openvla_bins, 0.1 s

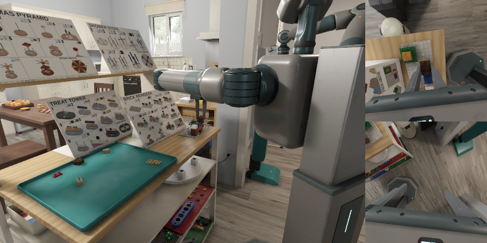R 584 -233 1244, 1 96 29, 91 -13 40, 128. L 115 -25 1305, 1 95 30, 88 13 -45, 31. Base. Camera 458, -1 -95 -30

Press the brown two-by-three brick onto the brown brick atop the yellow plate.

128 128 128 128 128 128 255 128 128 128 128 128 128 83 128 128 128
